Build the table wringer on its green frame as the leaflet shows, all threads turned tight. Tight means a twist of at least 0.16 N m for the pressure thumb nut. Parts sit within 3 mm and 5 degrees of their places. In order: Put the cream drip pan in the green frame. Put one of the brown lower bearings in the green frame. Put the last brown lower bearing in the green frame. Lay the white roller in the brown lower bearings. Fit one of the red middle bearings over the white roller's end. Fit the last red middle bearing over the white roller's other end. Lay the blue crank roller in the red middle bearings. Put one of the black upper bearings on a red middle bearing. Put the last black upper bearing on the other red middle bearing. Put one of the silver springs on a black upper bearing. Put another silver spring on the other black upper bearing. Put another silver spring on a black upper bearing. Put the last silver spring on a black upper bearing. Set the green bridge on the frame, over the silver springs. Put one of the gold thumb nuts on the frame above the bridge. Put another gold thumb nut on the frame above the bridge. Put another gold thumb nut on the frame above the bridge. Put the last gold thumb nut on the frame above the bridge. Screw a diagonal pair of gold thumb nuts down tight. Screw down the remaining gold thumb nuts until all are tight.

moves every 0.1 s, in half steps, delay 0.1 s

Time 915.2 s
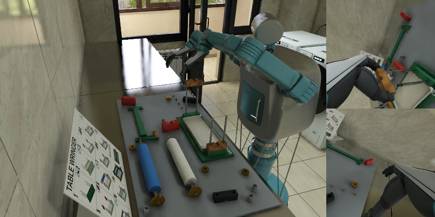C529 R524631610489596475401488496096t515479618i521615619m505615620e602611674 L538615524512587452597500525078t515497625i521405625m504404626e586569486

L497502512498498500500
L497502510
L499504510498500500500
L498506508
L498508504
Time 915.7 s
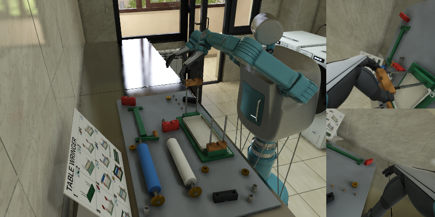C529 R524631610489596475401488496096t515479618i521615619m505615620e602611674 L537616526513586450597501526078t515497625i521405625m504404626e586570490

L500510500
L500512500
L500512500t503464495
L500512500
L500512500
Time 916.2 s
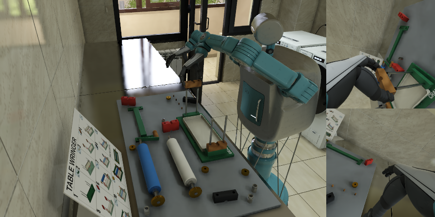C529 R524631610489596475401488496096t515479618i521615619m505615620e601611674 L537619527512586450597501526078t515497625i521405625m504404626e585571491

L500512500
L502512500
L502510500
L500510500
L500512500
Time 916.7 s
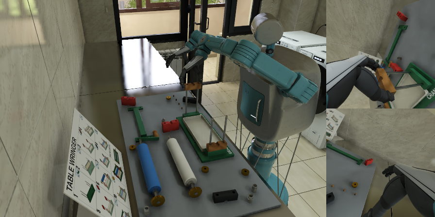C529 R524631610489596475401488496096t515479618i521615619m505615620e601611674 L537622527512586450597501525078t516497624i521405625m504404626e584573490

L500512502
L500500500
hold
hold
hold
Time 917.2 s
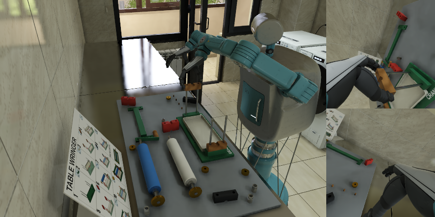C529 R524631610489596475401488496096t515479618i521615619m505615620e602611674 L537622527513586450597501526078t515497624i521405625m504404626e584573490

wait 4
L500500500
L500504500
L500508500
L500512500
hold
L500500498
hold
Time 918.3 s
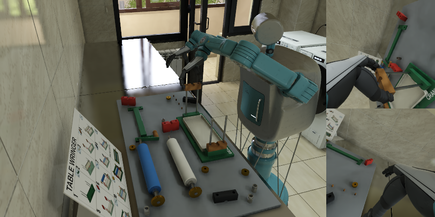C529 R524630610489596475401488496096t515479618i521615619m505615620e602611674 L537623527512586450597501526078t514497624i520405625m504404625e584573491

hold
hold
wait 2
L498500500
hold
L498502500
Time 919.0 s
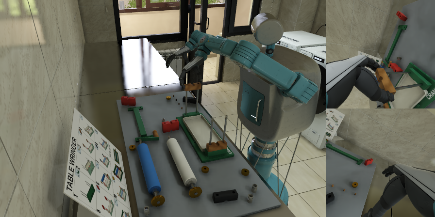C529 R524631610489596475401488496096t515479618i521615619m505615620e602611674 L537622527513586450597501526078t515497624i521405625m504404626e584573490

L498506500
L500510502
L500510502
hold
hold
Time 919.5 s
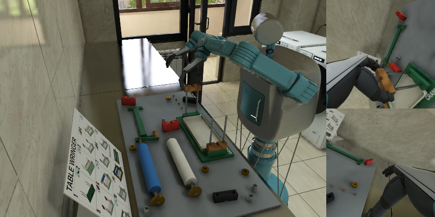C529 R524630610489596475401488496096t515479618i521615619m505615620e602611674 L537624527512586450597501525078t515497624i521405625m504404626e584574490

L500502500
L500522500e490518497
L500544500e480538491
L500562500
L500570500e478548497
L500574500e476558495
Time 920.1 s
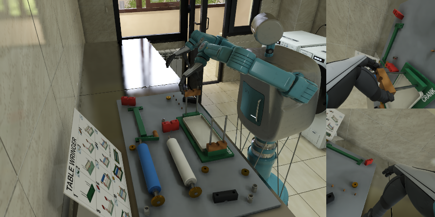C529 R524630610489596475401488496096t515479618i521615619m505615620e602611674 L537632527512586450597501525078t515497624i521405625m504404626e580580489

L500574500e478564493
L500574500e480566497
L500572500e484566495
L500560500e488558499
L500544500e494538498
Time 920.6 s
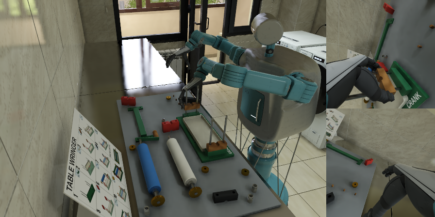C529 R524631610489596475401488496096t515479618i521615619m505615620e601611674 L537652527513586450597501525078t516497624i521405625m504404626e575597488

L500524500e496520504
hold
hold
L500500500
Lt502472498i499520500m500509499
Lt500491500i500507501m500503500
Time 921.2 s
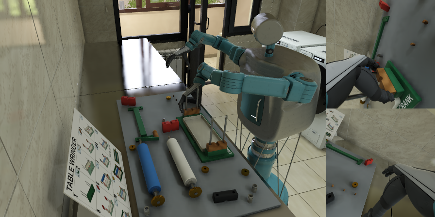C529 R524631610489596475401488496096t515479618i521615619m505615620e602611674 L537658527513586450597501526078t516498624i521405625m504404625e574602488

Lt500501500i500499500m500499500
Lt500501500i500499500m500499500
Lt500501500i500498500m500498500
Lt500501500i500498500m500497500
Lt500506500i500496500m500494500
Lt500509500i500495500m500493500
Li500496500m500496500
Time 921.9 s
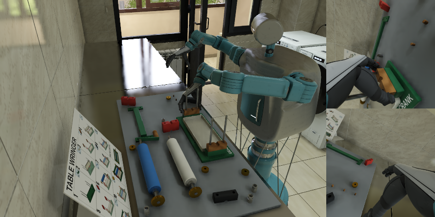C529 R524631610489596475401488496096t515479618i521615619m505615620e601611674 L537658527512586450597501526087t515502624i521400625m504400626e574602488

Lt500503500i500499500m501500500
Lt500499500i500502500m500503499
Lm500502500
hold
hold
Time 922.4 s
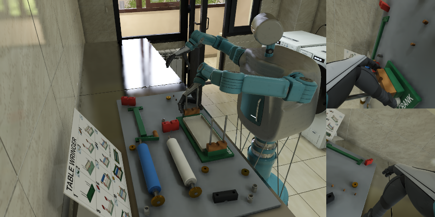C529 R524631610489596475401488496096t515479618i521615619m505615620e601611674 L537658527512586450597501526094t515508624i521401626m504398625e574602488

L499482512i500496499
L495460522t500496500i500494498m500502500
L493434528t500490501m500508500
L493414526t500487500i500497499m500512500
L495400516504500498500t500495500m500512500e517436515
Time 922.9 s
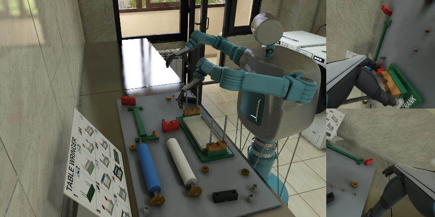C529 R524631610489596475401488496096t515479618i521615619m505615620e601611674 L536650531512586450597501526089t515503624i521399626m504401625e575599491

L496394506510500497500t500496500m500505500e524420501
L498392496512498497500i500499500m500499500e530414492
L497394486514498497500t500489500i500505501m500501500e535412488
L494406466514498499500t500499500i501500500m500502500e530430466
L489426442512498499500t499500500i500504500m500503500
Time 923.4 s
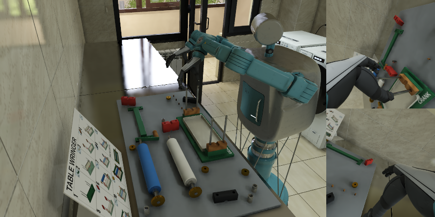C529 R524630610489596475401488496096t515479618i521615619m505615620e602611674 L535622532515589457596497526074t515493625i521399626m504410625e581578492

L482458417512500497500t500503500i500508499
L479488401514500497500i500510500e515484405
L481512395514498497500t500501500e519494399
L481522395514498497500t500486499i500504501m500505499e517510401
L479528395512498497500t500500499i500500499m500500499
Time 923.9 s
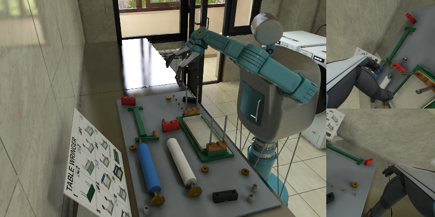C529 R524631610489596475401488496096t515479618i521615619m505615620e601611674 L531613511516594469596492526067t515493625i521410626m504412625e586572471

L479528393512498497500t500499500i500501500m500501500
L481530395514498497500t500507500i500501499m500498500
L481530395514498497500i500502500
L479528395512500497500m500499500
L479528395512500497500
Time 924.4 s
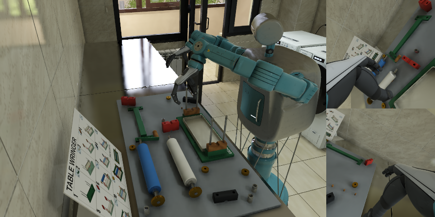C529 R524630610489596475401488496096t515479618i521615619m505615620e602611674 L525621483519596481595486527064t515492624i521412625m504413625e591581447

L481528397514498497500
L481528397514498497500
L481534397512498499500
L481542401512498499500
L482554413512498497500
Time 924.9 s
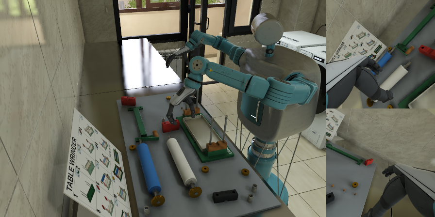C529 R524631610489596475401488496096t515479618i521615619m505615620e602611674 L520629456522597493595480525065t515493624i521413626m504413625e597591433

L484566427512500497500e509536482
L489578448512500499500e505536484
L494580466510498499500
L497568484506498500500
L500546496
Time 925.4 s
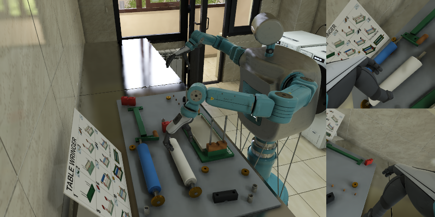C529 R524631610489596475401488496096t515479618i521615619m505615620e602611674 L517647439524597504594476524065t515493624i521413626m504413625e599601428

L502524500
L500508500500500500500
hold
hold
hold
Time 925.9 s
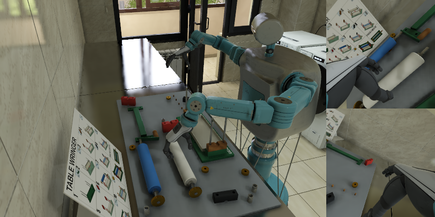C529 R524631610489596475401488496096t515479618i521615619m505615620e602611674 L517654438524597506594475524065t515493624i521413626m504413625e599604427

L500516502
L500532502
L502544500
L500544500
L500540500
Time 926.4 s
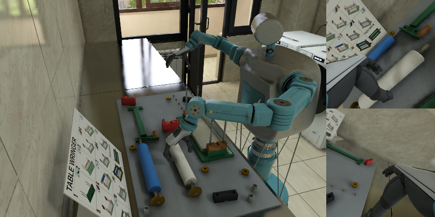C529 R524631610489596475401488496096t515479618i521615619m505615620e602611674 L517659439524597506594475524065t515493624i521413626m504413625e599607427

L500532500500500502500
L500518500
hold
hold
Lt500497500i500502500m500503500
Lt500491500i500508500m500508500
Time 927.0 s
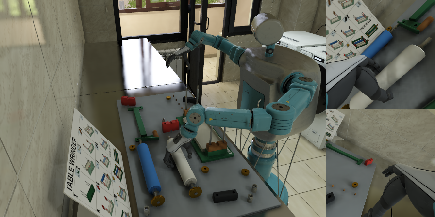C529 R524631610489596475401488496096t515479618i521615619m505615620e602611674 L517666439523597506594476524065t515493624i521413626m504413625e600610427

Lt500488500i500512500m500512500
Lt500489500i500512500m500512500
Lt500490500i500511500m500510500
Lt500494499i500504499m500501499
Lt501481496i499511497m500504498
Lt503468491i499519495m500509497
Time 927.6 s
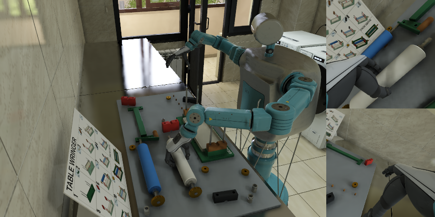C529 R524631610489596475401488496096t515479618i521615619m505615620e602611674 L516666439523597506594476524044t515483625i521424626m504424626e600610427

Lt503468491i499521495m500511497
Lt503466490i500525494m500514497
Lt503466489
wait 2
L502478500
L500454502e504474500
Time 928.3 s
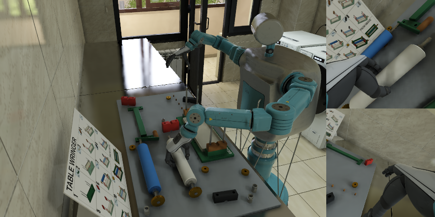C529 R524631610489596475401488496096t515479618i521615619m505615620e602611674 L517666439523597506594476524041t515481624i522425625m504424625e600610427

L498422504500500508500e508462496
L497398510499500512500e512458495
L493390518497500514500e510460499
L488394531495500516500e498456508
L480406547495500514500e495460516
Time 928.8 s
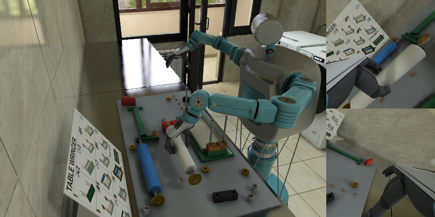C529 R524630610489596475401488496096t515479618i521615619m505615620e602611674 L516647440517598505595483524041t515481624i522424626m504424626e602602426

L481420561497500514500e487466521
L496432572497500514500m501515495e495470514
L518440577497500514500e508470504
L542446578497500516500e518472495
L560452577497500516500e523476489
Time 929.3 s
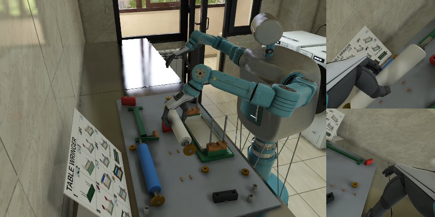C529 R524631610489596475401488496096t515479618i521615619m505615620e601611674 L514628457503600501597497525041t515481624i522425626m505424626e600593429

L570458573497500514500e525476489
L574460570497500514500e524472493
L577464566497500514500e522470497
L579464564497500514500
L575468558497500512500
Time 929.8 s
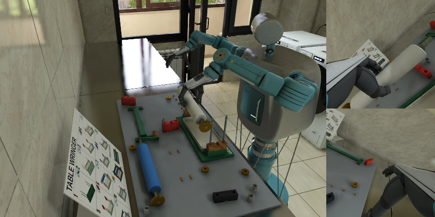C529 R524631610489596475401488496096t515479618i521615619m505615620e602611674 L531618476488599497596512524041t515481624i522425626m505424626e607586427

L569472553497500510500
L552478541498500506500
L533482528t504465489m499514496
L517490513
hold
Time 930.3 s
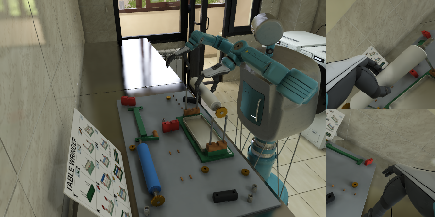C529 R524631610489596475401488496096t515479618i521615619m505615620e602611674 L546612488480598495595521524041t515482624i522425626m505425625e608581429

L502494500
hold
hold
hold
hold
L498506500498498500500
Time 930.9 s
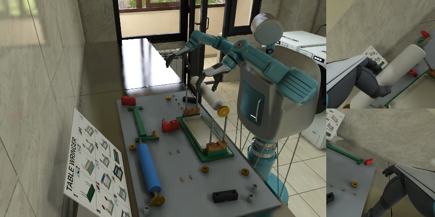C529 R524631610489596475401488496096t515479618i521615619m505615620e602611674 L547612488480598495595520524041t516482624i522425626m504425626e608580429

L498520500
L498542500498500500500e494512498
L500560500e494522492
L502578500e488532495
L502588500e484542495
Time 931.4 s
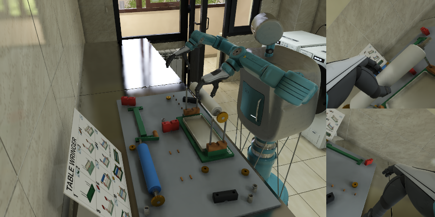C529 R524631610489596475401488496096t515479618i521615619m505615620e602611674 L547621488480598494595521524041t516482624i522425626m504425626e606583428

L500586500e484542495
L502574500e484534499
L502554502e490524501
L502534502
L500514502
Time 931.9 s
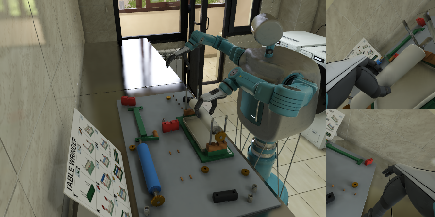C529 R524631610489596475401488496096t515479618i521615619m505615620e601611674 L547643488480598494595521524041t516482624i522425626m504425626e602593427

L502502500
hold
hold
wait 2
Lt503466489i498523493
hold
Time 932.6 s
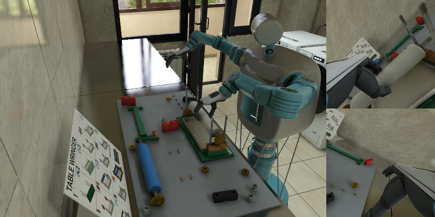C529 R524631610489596475401488496096t515479618i521615619m505615620e601611674 L547646488480598494595521524041t516482624i522425626m504425626e602595427

hold
L502498502
L502502502t502464489m501512496
L502506500498500500500
L500506500
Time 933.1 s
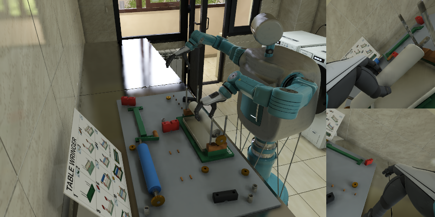C529 R524631610489596475401488496096t515479618i521615619m505615620e601611674 L547646488480598494595521524041t516482625i520426625m504425625e602595427

L502506502
L502506502500502500500
L502506500
L500506500
L500506500
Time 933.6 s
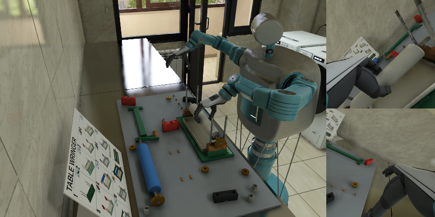C529 R524631610489596475401488496096t515479618i521615619m505615620e601611674 L547650488480598493595521523041t516482625i520426625m504425625e601597427

L500506500
L502506500
L502506500
L502506500t501465489i500522494
L500506502
